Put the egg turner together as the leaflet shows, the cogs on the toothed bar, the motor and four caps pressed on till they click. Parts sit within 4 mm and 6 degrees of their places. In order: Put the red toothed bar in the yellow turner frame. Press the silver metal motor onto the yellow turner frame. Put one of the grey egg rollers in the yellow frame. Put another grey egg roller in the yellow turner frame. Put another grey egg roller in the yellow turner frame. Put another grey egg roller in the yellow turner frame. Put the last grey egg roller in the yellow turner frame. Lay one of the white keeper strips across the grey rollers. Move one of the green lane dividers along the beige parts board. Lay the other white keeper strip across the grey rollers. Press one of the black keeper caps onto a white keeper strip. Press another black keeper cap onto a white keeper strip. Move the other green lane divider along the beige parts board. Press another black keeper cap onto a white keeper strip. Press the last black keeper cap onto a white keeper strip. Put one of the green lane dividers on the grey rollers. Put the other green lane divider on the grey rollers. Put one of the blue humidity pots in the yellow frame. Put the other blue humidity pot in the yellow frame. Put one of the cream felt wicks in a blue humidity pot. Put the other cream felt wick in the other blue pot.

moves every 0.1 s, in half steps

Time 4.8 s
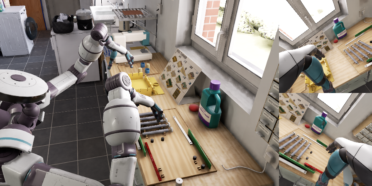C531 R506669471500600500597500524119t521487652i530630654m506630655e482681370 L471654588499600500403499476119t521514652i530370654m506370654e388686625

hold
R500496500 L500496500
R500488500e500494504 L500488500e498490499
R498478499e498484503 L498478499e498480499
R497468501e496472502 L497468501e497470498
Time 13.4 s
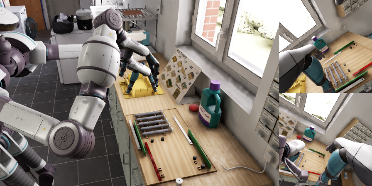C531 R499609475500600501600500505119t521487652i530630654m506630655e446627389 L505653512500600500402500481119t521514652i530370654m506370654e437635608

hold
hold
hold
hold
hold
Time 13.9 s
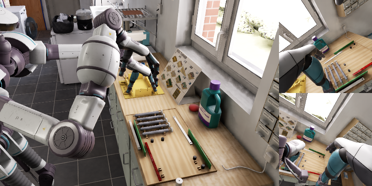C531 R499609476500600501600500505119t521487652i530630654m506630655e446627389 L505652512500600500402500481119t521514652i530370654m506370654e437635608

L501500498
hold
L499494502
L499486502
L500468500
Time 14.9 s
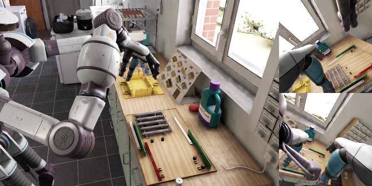C531 R499609476500600501600500505119t521487652i530630654m506630655e446627389 L505631512500600500402500481119t521514652i530370654m506370654e438616608

L500394500e496398495
L500392500e492398495
L498394499e489402491
L498394499e484402492
L500394500e482406488
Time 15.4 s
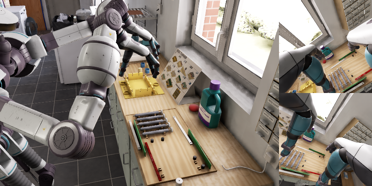C531 R499609476500600501600500505119t521487652i530630654m506630655e446627389 L505604512500600500402500481119t521514652i530370654m506370654e436590606

L500394500e486420481
L498400499e485430483
L500418500e481430485
L502434501e480440490
L499456502
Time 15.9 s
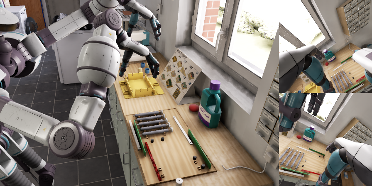C531 R499609476500600501600500505119t521487652i530630654m506630655e447628389 L505581512499600499402499481119t521514652i530370654m506370654e432571602

L499476502
L500490500
hold
hold
hold
Lm500501500
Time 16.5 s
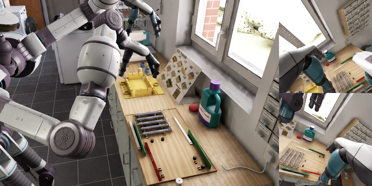C531 R499609476500600501600500505119t521487652i530630654m506630655e447628389 L504577512500600499402500481119t521514652i530370654m506370654e431569602

Li497500500m500518500
Li494500500m500549485
Li493500499m502566457
Li495500499m503553443
Lm503525456
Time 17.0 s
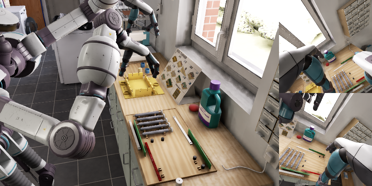C531 R499609476500600501600500505119t521487652i530630654m506630655e447628389 L504577512500600499402500481088t521514652i523371653m507439614e431569602

hold
Lm500501494
hold
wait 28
R498500489e491492485
R496500473e481484464
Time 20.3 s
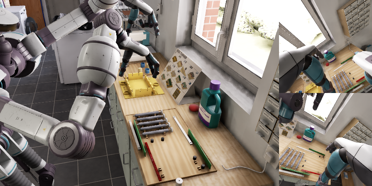C531 R499609475500600501600500505119t521487652i530630654m506630655e446627388 L504577512500600499402500481085t521514652i522371653m508445593e431569602

R492498450e464470434
R487502428e447462409
R485498405e427448388
R482498391e411446380
R480498387e409468394
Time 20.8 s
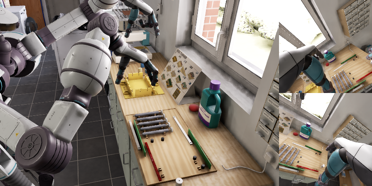C531 R496609456500600500600500505119t521487652i530630654m506630655e431616365 L505577512500600499402500481085t521514652i522371653m508445593e431569602

R480500387e418496414
R483500389e422508426
R485502390e422508433
R483498389
R482500388
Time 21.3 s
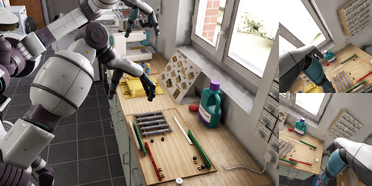C531 R492609427501600501600499505119t521487652i530630654m506630655e410617345 L505577512500600499402500481085t521514652i522371653m508445593e431569602

R480500387
R482500391
R485500402
R487500418
R490500441
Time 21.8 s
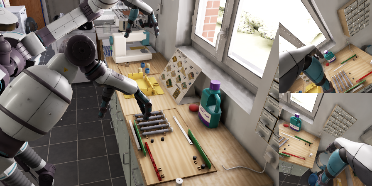C531 R488609400501600501600499505119t521487652i530630654m506630655e390618333 L504577512500600499402500481085t521514652i522371653m508445593e431569602

R494500465
R498500484
hold
hold
hold
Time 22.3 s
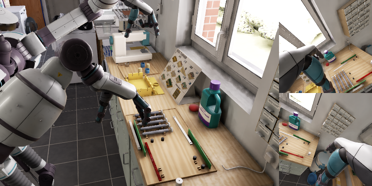C531 R487609395500600501600500505119t521487652i530630654m506630655e387618332 L504577512500600499402500481085t521514652i522371653m508445593e431569602

L500500500
hold
hold
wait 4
L500510496t500497501i499511502
L501522491t500493501i499514502
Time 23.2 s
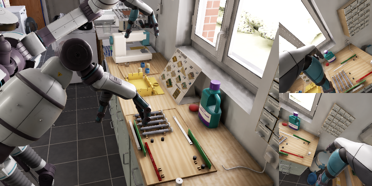C531 R487609395500600500600500505119t521487652i530630654m506630655e387617332 L504579511500600499402500481081t522512652i521377654m508445593e431569602

L505544482t500490501i500515501
L505562474500498500500t500490500i500512500
L507582467500496500500t500490500i500511500
L508590462t500490500i500510495
L507594459500498500500t500489500i501510489e521536485
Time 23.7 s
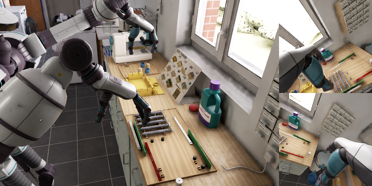C531 R487609395500600500600500505119t521487652i530630654m506630655e387617332 L506597504500600499402500480054t522496653i522398652m508445593e436577600

L506594461500498500500t500490499i502510485e520532484
Re497496498 L505594463500496500500t500490494i503509486
L506596461t501489486i502509492
L506594461500498500500t502489482i501509497
L506594461500498500500t501491486i501510499
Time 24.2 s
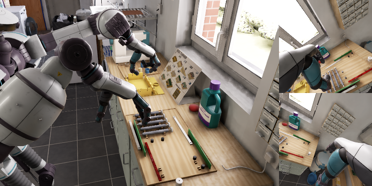C531 R487609396500600500600500505119t521487652i530630654m506630655e387617331 L507622494500600500403500477027t524478637i525414636m508445593e441587595

L507594459500496500500t501492493i501506500e521540471
L507596459t501491498i501505500e520536470
L506594461498498499500t501492499i501504500e518540471
L505598463498498499500t500494500e520546470
L506594461498496499500t500493500i500502500
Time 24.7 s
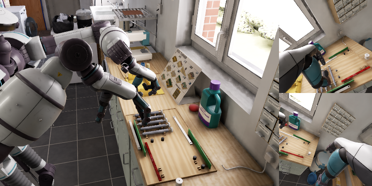C531 R487609395500600500600500505119t521487652i530630654m506630655e387617331 L509647483500600500403500474012t524466633i527421635m508445593e447598587

L506592461t500501499i500503499m500500499
L506596461500498500500t500495497i501509496m500500496
L506596461500498500500t500501500i499500500m500501500e515546462
L506594461501496498500t500498501i500497501m500500501e514544459
L506592461t500500501i500498501e513546458
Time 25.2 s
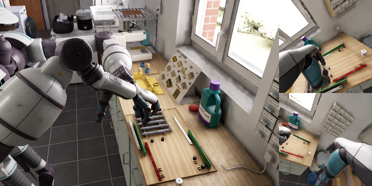C531 R487609395500600500600500505119t521487652i530630654m506630655e387617331 L511671473500600500404500471008t524463633i527423635m509446593e451611577

L504596460498498499500t500494498i501506498m500500497e510552459
L509594460498498499500t500498500i500499500m500500501e508550458
L506594461498498499500i499497501m500500501e508552455
L506596461500496500500e506554454
L506594461e503552452
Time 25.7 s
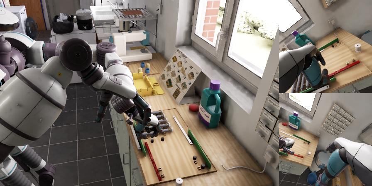C531 R487609396500600500600500505119t521487652i530630654m506630655e387617331 L513696463499600500405499469006t524461633i526423635m509446593e453624566

L506592461499498497500e500552452
L505586467499498497500e498550458
L503576473e498544466
L501554484e498530477
L500534496
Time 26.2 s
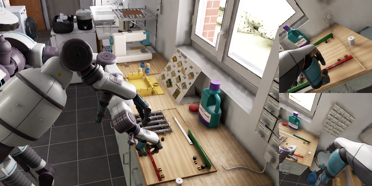C531 R487609395500600500600500505119t521487652i530630654m506630655e387617331 L514715456500600500405500468006t524461633i526422635m509446593e453636556

L500514500
hold
hold
hold
hold
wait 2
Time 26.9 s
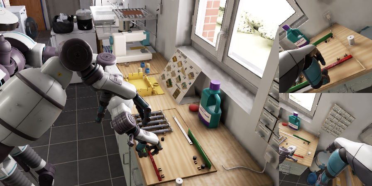C531 R487609395500600500600500505119t521487652i530630654m506630655e386617331 L514716456500600500405500468006t524461633i526422635m509446593e453637555

L508506503500498500500
L516516505
L522530507
L523536505
L517534504500498500500
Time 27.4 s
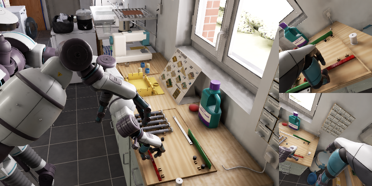C531 R487609395500600500600500505119t521487652i530630654m506630655e386617331 L518722458500600500406500467006t524461633i526422635m509446593e452640554

L508526503
L501516503
hold
hold
hold
hold
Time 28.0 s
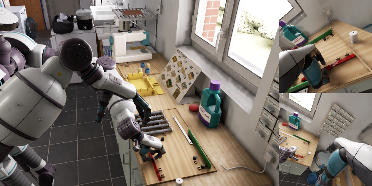C531 R487609396500600500600500505119t521487652i530630654m506630655e386617331 L518725458500600500406500466006t524461633i526422635m509446593e452642554

L501502498e503494499
L500504500e501494498
L500504500
L500504500
L500510500
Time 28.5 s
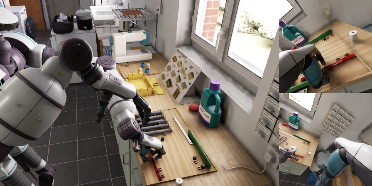C531 R487609396500600500600500505119t521487652i530630654m506630655e386617331 L518726458500600500406500466006t524461633i526422635m509446593e452642553

L500510500
L500508500
L500510500
L500510500
L500508500
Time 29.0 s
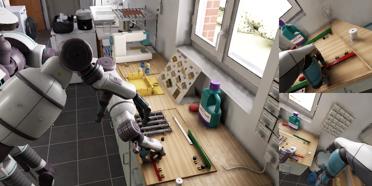C531 R487609396500600500600500505119t521487652i530630654m506630655e386617331 L518728458500600500406500466006t524461633i526423635m509446593e452643553

L500500500
hold
Li500499501
hold
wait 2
L500500500499502502500
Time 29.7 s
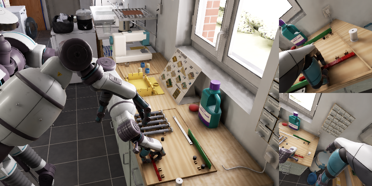C531 R487609395500600500600500505119t521487652i530630654m506630655e386617331 L518728458500600500406500466006t524461633i527422635m509446593e452643553

L502498501t500498500i500501500
Lt500495500i500505500
hold
Li501505500
Lt500497500i501505500
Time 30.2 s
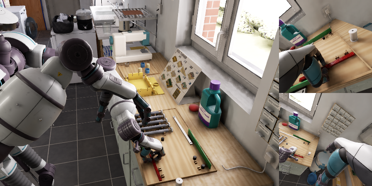C531 R487609395500600500600500505119t521487652i530630654m506630655e386617331 L518728458500600500406499467000t524457633i527427635m509446593e452643554

Lt500499499i500503499m500500499
Lt501491495i501509495m500500496
Lt502484491i503515490
Lt503482490i504517489m500500496
Lt503481490i504519489m500500496
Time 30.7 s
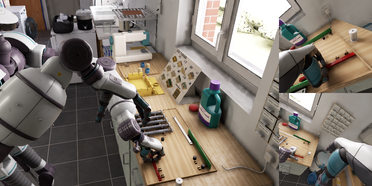C531 R487609395500600500600500505119t521487652i530630654m506630655e386617331 L518728458500600500406499467000t524456632i527428635m509445589e452643554

Lm500500496
Lm500500496
Lm500500496
L500500500
L500492500m500500496
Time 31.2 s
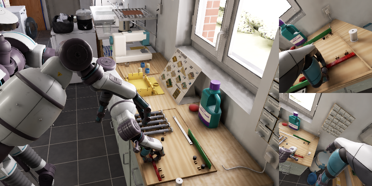C531 R487609396500600500600500505119t521487652i530630654m506630655e386617331 L518727458500600500406499467000t524456633i527429636m509445583e452643554

L500482500
L501462503
L503450507500498500500m500499498
L520454525500490500500e504472512
L541472543500482500500e503480509
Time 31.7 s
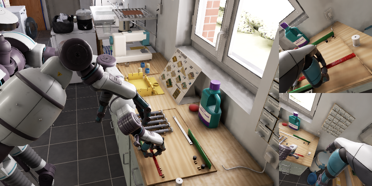C531 R487609395500600500600500505119t521487652i530630654m506630655e386617331 L520719460500600499406500465000t524456633i527429636m509444579e452639556

L566490550500484500500e502490504
L576504542501488503500e501500491
L564520530
L542534515501496498500
L520534506
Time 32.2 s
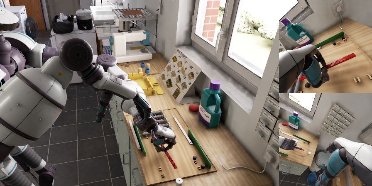C531 R487609396500600500600500505119t521487652i530630654m506630655e387617331 L535721470498600500410499456000t524456633i527429636m509444578e452640554

L506524502
hold
hold
L500500500
hold
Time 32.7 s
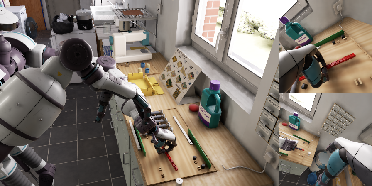C531 R487609396500600500600500505119t521487652i530630654m506630655e386617331 L536724470500600500411500455000t524456633i527429636m509444578e452642553

hold
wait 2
L500500500
L500500500498500499500
L500502500
L500502500498500499500
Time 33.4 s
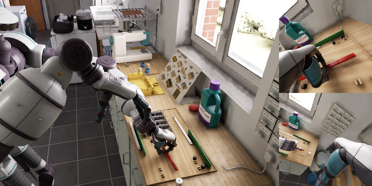C531 R487609395500600500600500505119t521487652i530630654m506630655e386617331 L536724470500600499411500455000t524456633i527429636m509444578e452642554

hold
L500500500497502498500
L500502500
L499502502498500496500
L500502500498500496500
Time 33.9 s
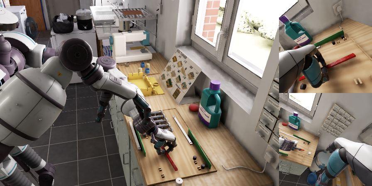C531 R487609396500600500600500505119t521487652i530630654m506630655e386617331 L536725470502600497410501456000t524456633i527429636m509444578e452643555

L500502500497502498500
L500502500497502498500
L500502500
L501502503498500496500
L502502501498500496500
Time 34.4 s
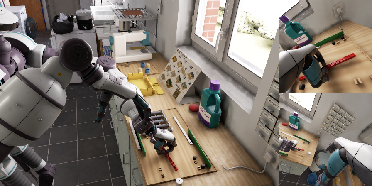C531 R487609395500600500600500505119t521487652i530630654m506630655e386617331 L536725470505600495410502457000t524456633i527429636m509444578e451643557

L499504502497500498500
L500504500497502498500
L500502500497502498500
L500502500498500496500e500496507
L500502500498500496500
